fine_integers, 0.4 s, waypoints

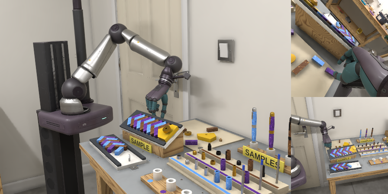R 465 126 928, 0 0 -100, -14 -99 0, 14, tips 15 27 124, 15 67 126, 7 44 74, -10 41 66, -21 39 59. Base. Camera 1246 -856 1295, -64 74 -22, 76 65 -4
46451,12590,92759,31319,-2145,12,1392,1516,2650,12426,1532,6704,12559,670,4381,7369,-976,4075,6560,-2139,3923,5932,0,0,0

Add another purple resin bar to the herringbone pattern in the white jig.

46282,13509,90476,31247,-3217,-59,1424,1529,2631,12429,1524,6747,12558,667,4378,7376,-978,4079,6576,-2132,3951,5941,-13,-21,1
